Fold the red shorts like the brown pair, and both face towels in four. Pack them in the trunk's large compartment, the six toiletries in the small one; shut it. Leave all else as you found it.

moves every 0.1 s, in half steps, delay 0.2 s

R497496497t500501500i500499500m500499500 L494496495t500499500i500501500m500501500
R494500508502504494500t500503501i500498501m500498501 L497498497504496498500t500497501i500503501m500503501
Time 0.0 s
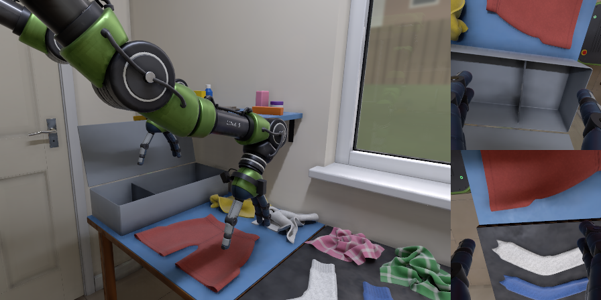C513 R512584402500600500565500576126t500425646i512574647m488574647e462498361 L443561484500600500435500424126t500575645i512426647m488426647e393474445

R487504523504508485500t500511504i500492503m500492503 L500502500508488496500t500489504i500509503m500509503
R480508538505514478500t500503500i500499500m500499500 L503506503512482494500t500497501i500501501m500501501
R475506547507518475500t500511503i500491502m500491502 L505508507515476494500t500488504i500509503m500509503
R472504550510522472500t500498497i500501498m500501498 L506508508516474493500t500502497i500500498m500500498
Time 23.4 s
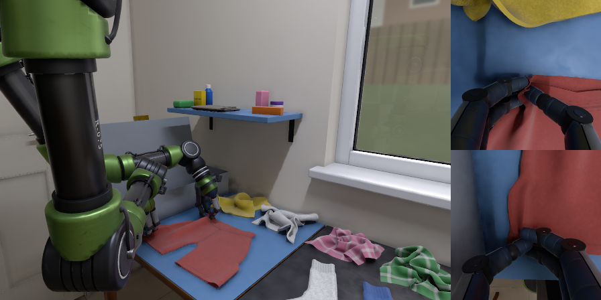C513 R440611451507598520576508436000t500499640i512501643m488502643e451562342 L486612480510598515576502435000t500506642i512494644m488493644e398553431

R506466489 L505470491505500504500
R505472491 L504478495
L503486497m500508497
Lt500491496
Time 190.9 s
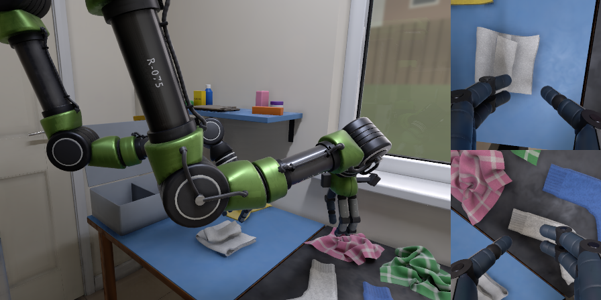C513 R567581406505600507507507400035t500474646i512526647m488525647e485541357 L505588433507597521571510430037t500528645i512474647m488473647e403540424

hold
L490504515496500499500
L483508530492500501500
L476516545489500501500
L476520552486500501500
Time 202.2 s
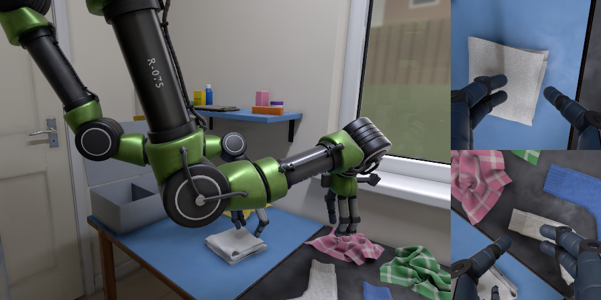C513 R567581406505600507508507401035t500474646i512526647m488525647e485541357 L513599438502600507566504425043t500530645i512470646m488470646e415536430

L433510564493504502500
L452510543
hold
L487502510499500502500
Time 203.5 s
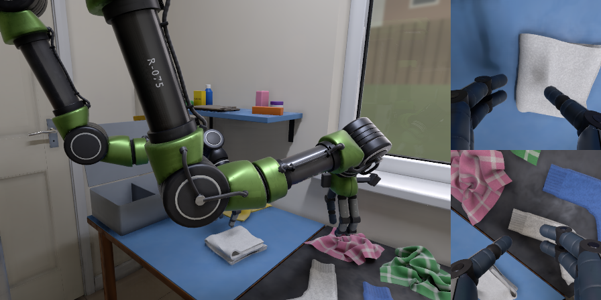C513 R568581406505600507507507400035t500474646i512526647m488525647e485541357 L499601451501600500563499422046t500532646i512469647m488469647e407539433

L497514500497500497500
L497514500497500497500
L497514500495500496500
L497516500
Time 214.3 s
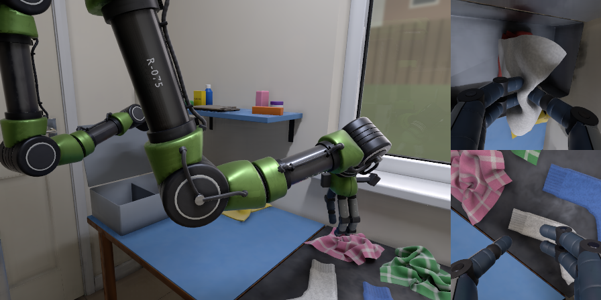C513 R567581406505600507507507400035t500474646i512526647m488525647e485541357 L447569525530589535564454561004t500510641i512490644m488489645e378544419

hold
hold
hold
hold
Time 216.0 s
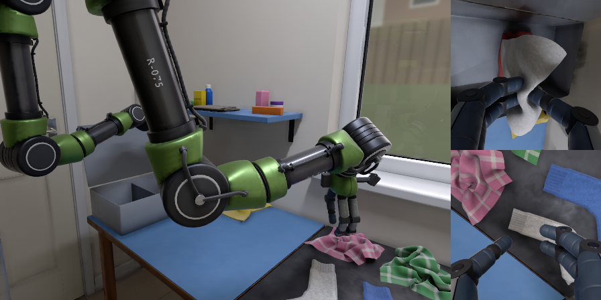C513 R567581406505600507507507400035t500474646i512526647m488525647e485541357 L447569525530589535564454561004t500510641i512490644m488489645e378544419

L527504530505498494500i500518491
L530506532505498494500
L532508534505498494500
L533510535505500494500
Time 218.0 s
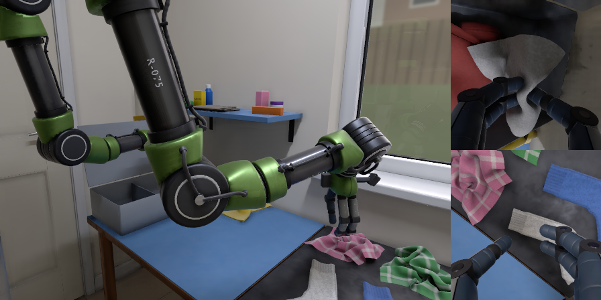C513 R567581406505600507507507400035t500474646i512526647m488525647e485541357 L464588543535585540559447561003t500510642i512490644m488489645e388542436

L470538468
L471534469m500520491
L471532469
L471530469
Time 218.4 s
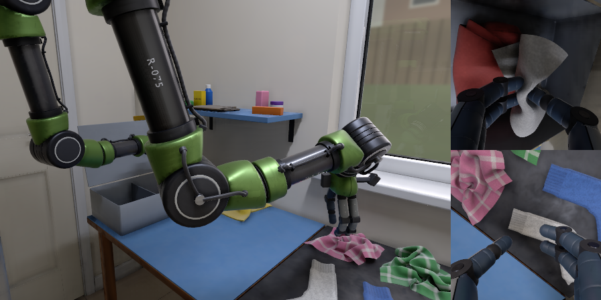C513 R567581406505600507507507400035t500474646i512526647m488525647e485541357 L460593539533586538560449562003t500510642i512490644m488489645e386543433

L471528472
L471524472
L475520474
L481514479
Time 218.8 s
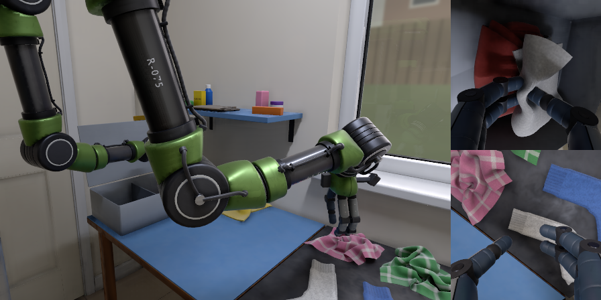C513 R567581406505600507507507400035t500474646i512526647m488525647e485541357 L456599534533586538561450562003t500510642i512490644m488489645e383543428

hold
hold
hold
hold
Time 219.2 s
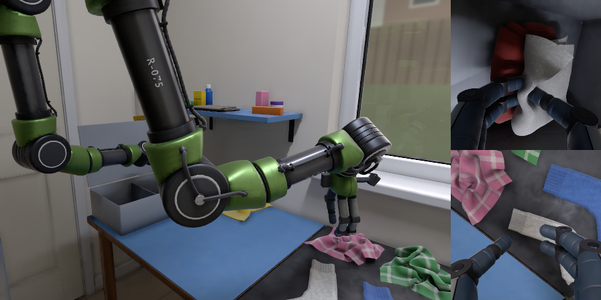C513 R567581406505600507507507400035t500474646i512526647m488525647e485541357 L453601531533586538561450562003t500510642i512490644m488489645e381543425

hold
L492500494498498499500
L489502488
L484502485
L483504483
hold
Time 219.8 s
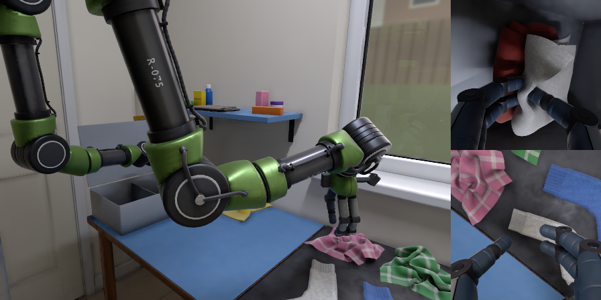C513 R567581406505600507507507400035t500474646i512526647m488525647e485541357 L452602530533586538560450562003t500510642i512490644m488489645e381544424

L491500492
hold
hold
hold
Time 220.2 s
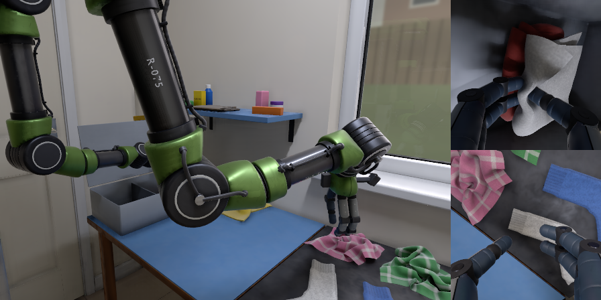C513 R567581406505600507507507400035t500474646i512526647m488525647e485541357 L450602528533586538560450562003t500510642i512490644m488489645e380544422

L498500499499500502500
Lt500486493i500512495m500513494
L498498496496502505500t500505501i500494500m500495500
L495496493492502509500t500510504i500491502m500492502
L492494491488500511500t500520504i500482502m500482502
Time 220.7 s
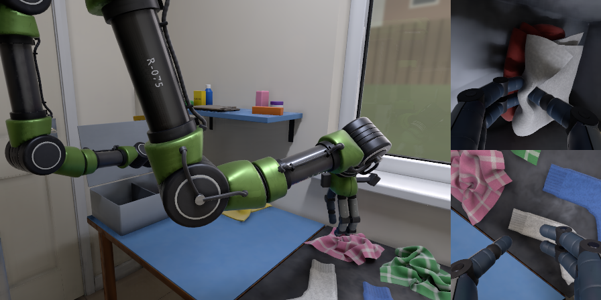C513 R567581406505600507507507400035t500474646i512526647m488525647e485541357 L450602528532587537560451563004t500510642i512490645m488489645e380544422

L489494491487500513500t500524503i500479501m500479501
L491494492488500511500t500516501i500486501m500486500
L492494494490500510500t500506500i500494500m500494500
Lt500499500
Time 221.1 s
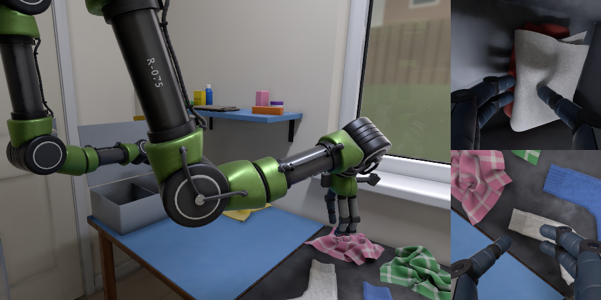C513 R567581406505600507507507400035t500474646i512526647m488525647e485541357 L449602526528591532563458565043t500531646i512471647m488471647e380544423

Li500501500m500501500
hold
hold
hold
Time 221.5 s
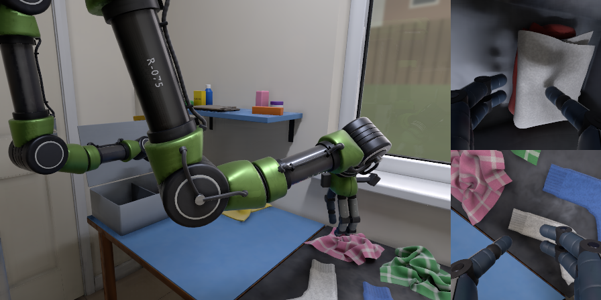C513 R567581406505600507507507400035t500474646i512526647m488525647e485541357 L449601526525593529565462566047t500533646i512469647m488468647e381544424

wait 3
R480500522500498500500 L496486499499500502500t500499500m500501500
R462502544501496498500t500499500i500501500m500501500 L494472495497502503500i500501500
R443506567501494496500 L491456492496504505500
R436508579501494496500 L490450490495506506500t500499500
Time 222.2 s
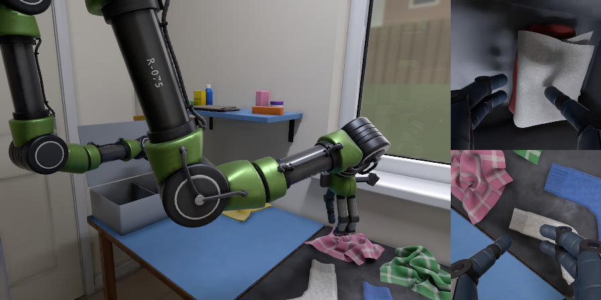C513 R565582409505600507508507401035t500474646i512526647m488525647e484541357 L448600526524593528565463566046t500532646i512469647m488469647e381544424

R429512587501494496500t500499500m500501500 L489442488497510507500i500501500m500501500
R427516593504494495500t500498500i500501500m500502500 L490438487495512509500t500499500
R426522597505494494500 L490436484497514510500i500501500m500501500
R425526602507492495500i500502500 L491434480497514510500t500499500
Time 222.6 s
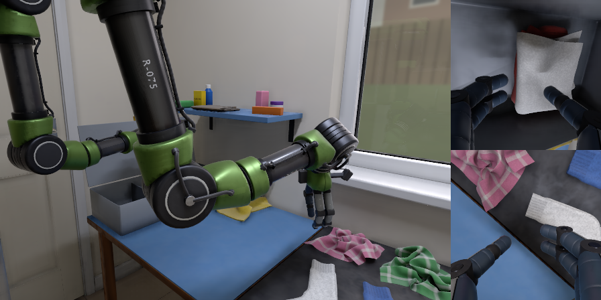C513 R555583422508599508512507401037t500472646i512526647m488526647e478542358 L447591524522594525569467564045t500531646i512470647m488470647e380544423

R426530604507492495500i500501500 L490438474497516510500i500501500m500501500
R424532606507492495500 L491442470497518510500t500499500
R425534609 L493450464498522509500i500501500m500501500
R425534609504494495500 L497456459498526509500t500499500
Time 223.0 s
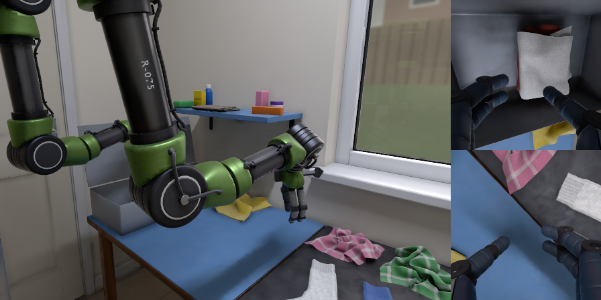C513 R543588438510599510516509402040t500471646i512528647m488528647e474542359 L446582520518596522576472559043t500531646i512471647m488470647e380544423

R429534610504494495500 L501462452501528508500i500501500m500501500
R430534608504492495500 L504470447501528508500
R434534606504492498500 L510478444501528508500
R437534603504492498500 L514486445501528508500
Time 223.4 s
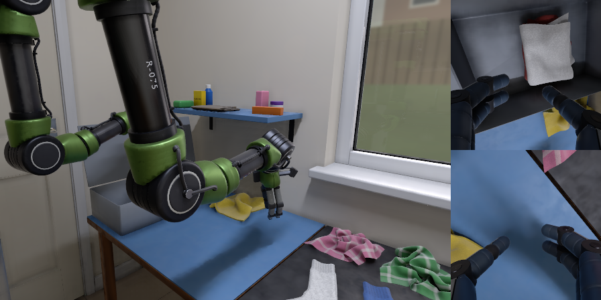C513 R532594455512599512519510402040t500471646i512528647m488528647e474542363 L446576513516597519585476547041t500530646i512471647m488471647e379544421

R442534600501494498500 L519492445501528508500
R447532596500494500500 L523496446501528508500
R451530592 L524498448499526507500
R457526581500496500500 L523498452499524507500
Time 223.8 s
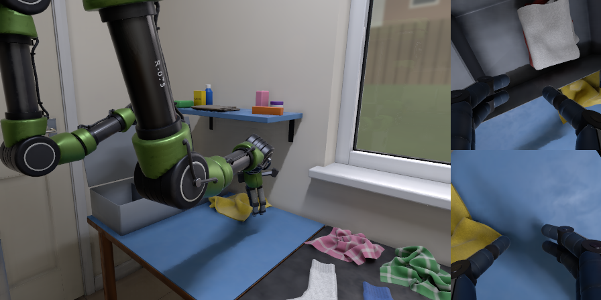C513 R522599471512598513523510403040t500471646i512528647m488528647e476540372 L449574505515597518592480534041t500530646i512472647m488471647e378544419

R469518557500496500500 L518498465
hold
L503498490499504502500
hold
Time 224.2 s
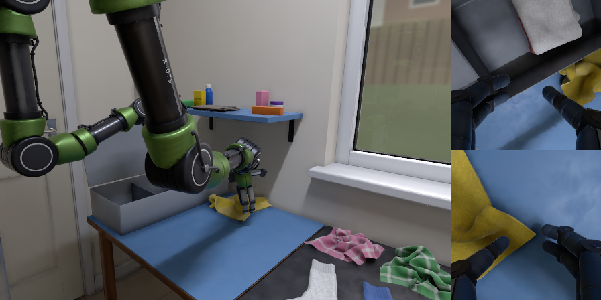C513 R516603481512599512525509404040t500471646i512528647m488528647e477537380 L452574499513598516596483524041t500530646i512472647m488471647e377544419

hold
hold
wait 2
L501498498
hold
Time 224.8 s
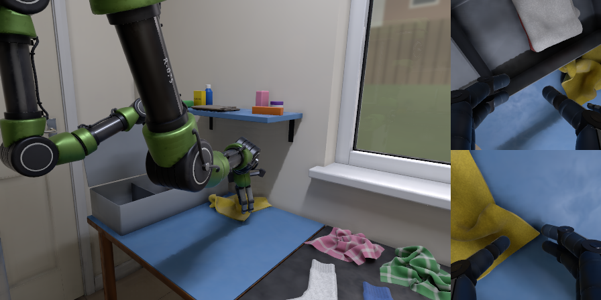C513 R516603482512598513525510404040t500471646i512528647m488528647e477537380 L452574499513598515596484524041t500530646i512472647m488471647e377544419

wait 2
R495512496498502506500t500499500i500501500m500501500
R494524495494504511500t500498500i500502500m500502500
R494534495492506516500
R497536495490506518500
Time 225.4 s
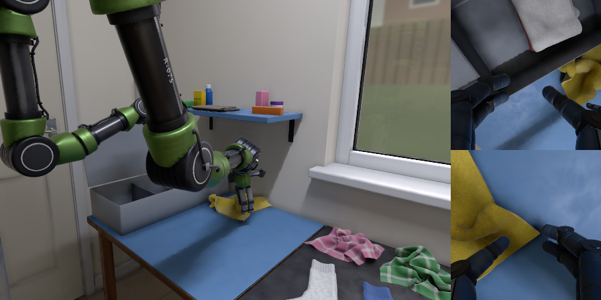C513 R516604482510599512525509404040t500471646i512528647m488528647e477537380 L452574499513598515596484524041t500530646i512472647m488471647e378544419

R498538496489504517500
R498536499489502514500
R498528499
R498514499
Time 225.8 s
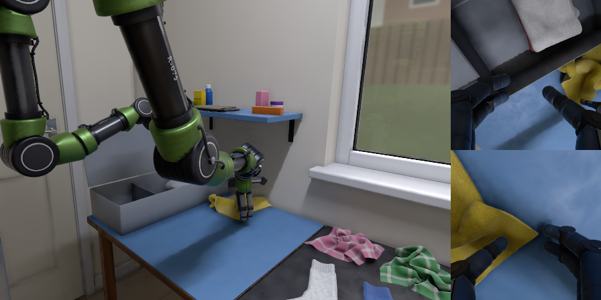C513 R515611481501600506521505402043t500469646i512530647m488530647e481534386 L452574499513598515596484524041t500530646i512472647m488471647e378544419

hold
hold
hold
R498500499
R498502499
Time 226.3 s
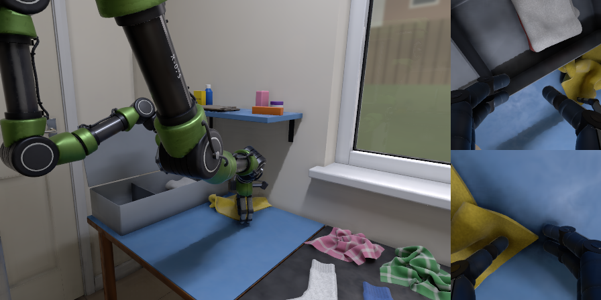C513 R515613481499600504521504402043t500469646i512530647m488530647e482533387 L452574499513598515596484524041t500530646i512472647m488471647e378544419

R498506499
R498506499
R500506497
R500506497
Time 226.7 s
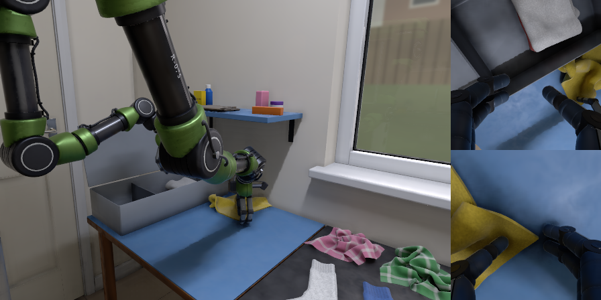C513 R515614481499600504521504402043t500469646i512530647m488530647e482533388 L452574499513598515596484524041t500530646i512472647m488471647e378544419

hold
R498498499
Rt500500499
Ri500501500m500501500
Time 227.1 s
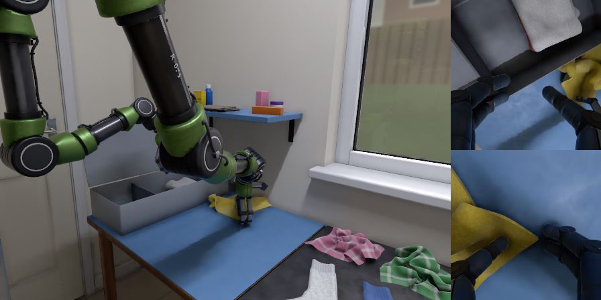C513 R515614481499600504521504402043t500469646i512529647m488529647e482533388 L452574499513598515596484524041t500530646i512472647m488471647e378544419

hold
R500498497
hold
Rt500502501i500498500m500498500
R500500500t500504499i500496499m500496499
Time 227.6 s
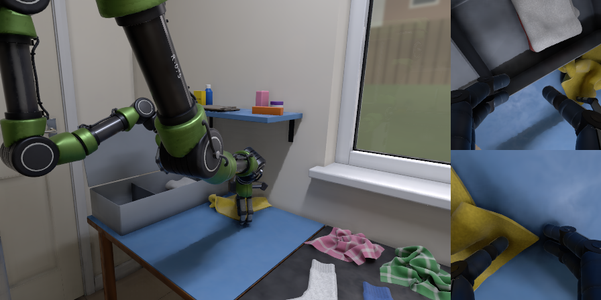C513 R515614481499600504521504402044t500469645i512530647m488530647e482533388 L452574499513598515596484524041t500530646i512472647m488471647e378544419

R499502502t500501500i500498500m500497500
Rt500504499i500496499m500496499
R497500503t500513497i500490498m500490498
Rt500521493i500483496m500483496
R497500503t500525490i500480494m500480494
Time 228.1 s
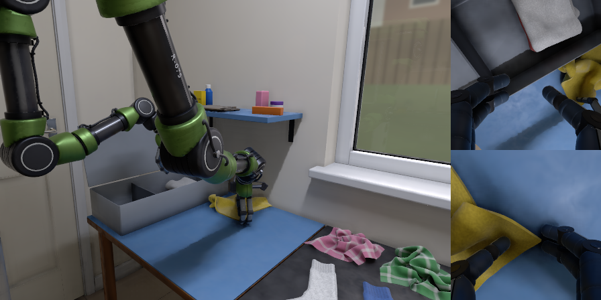C513 R515614481499600504521504402037t500472645i512527646m488527646e482533388 L452574499513598515596484524041t500530646i512472647m488471647e378544419

Rt500523489i500480493m500480493
R497500503t500514495i500486496m500486496
Rt500507499i500492499m500492499
R499500504i500494499
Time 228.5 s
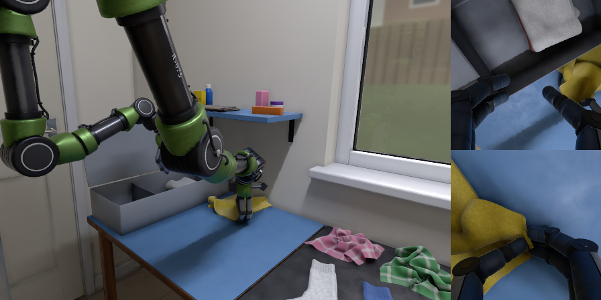C513 R515614482499600504521504402000t500494637i512509641m488510642e482533389 L452574499513598515596484524041t500530646i512472647m488471647e378544419

R499502504t500507499
Ri500493498
R499502502
R499500502t500509496i500490496m500489496
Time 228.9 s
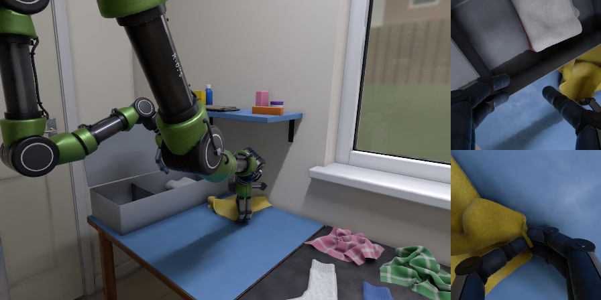C513 R515614483499600504521504402000t500494640i512510644m488511644e483532390 L452574499513598515596484524041t500530646i512472647m488471647e378544419

R499502502t500515492i500485493m500484493
R497502503t500517491i500484493m500483493
Rt500518490i500483492m500482492
R497502503i500483492m500481492
